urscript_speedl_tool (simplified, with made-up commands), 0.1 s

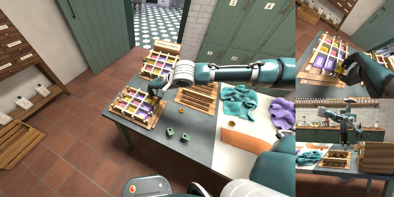R 39 431 355, 3 100 1, -73 1 68, 21, tips 16 29 125, 24 65 125, 6 65 125, -10 40 65, -21 39 59. Base. Camera 554, 0 78 63, 100 0 0

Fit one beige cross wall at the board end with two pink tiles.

speedl(in_tool([-0.133, -0.108, 0.003, 0.01, 0.01, 0.76]), a=5)
rq_move(199)
set_thumb([0.000, 0.000, 0.000])
set_index([0.000, 0.000, 0.000])
set_middle([0.000, 0.000, 0.000])
set_ring([0.000, 0.000, 0.000])
set_little([0.000, 0.000, 0.000])
set_base([0.000, 0.000, 0.00])
